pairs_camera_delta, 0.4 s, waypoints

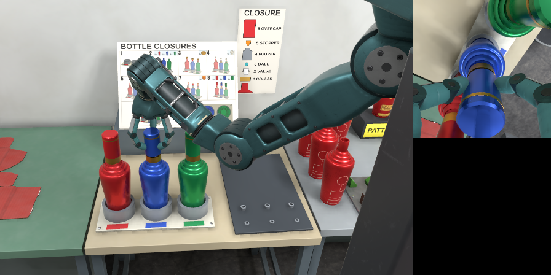R -145 12 1058, -2 84 54, 5 54 -84, 35, tips 0 -26 151, 22 13 151, -23 13 151. Base. Camera 839, 2 -84 -54

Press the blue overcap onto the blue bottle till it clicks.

position x=-1 y=+15 z=+10 rotation rx=+0.1 ry=-0.1 rz=+0.1 grip=-15 thumb thumb_x=+0 thumb_y=+34 thumb_z=-21 index index_x=-41 index_y=-22 index_z=-31 middle middle_x=+43 middle_y=-25 middle_z=-35 | base forward=+0 left=+0 turn_left=+0.0
